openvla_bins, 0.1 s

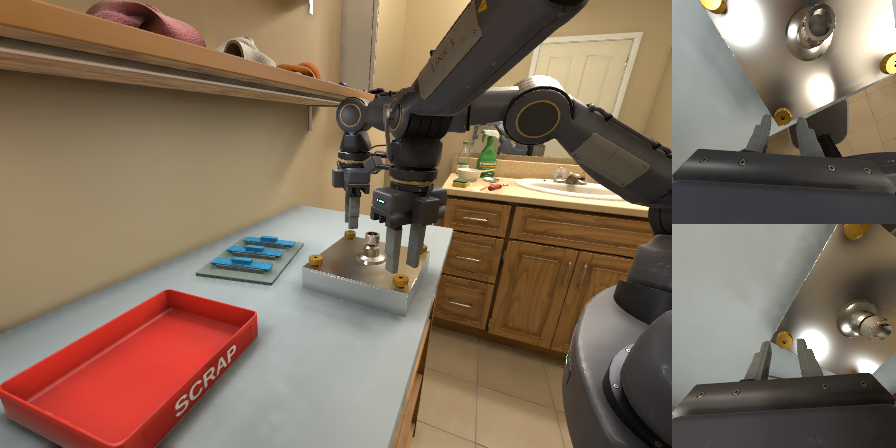R 35 -9 705, -3 95 32, 15 32 -94, 34. L 108 61 504, -4 95 32, 86 -13 50, 34. Base. Camera 301, 3 -95 -31

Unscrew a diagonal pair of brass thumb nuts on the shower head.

128 134 130 127 129 129 79 127 135 129 127 120 124 79 128 128 128
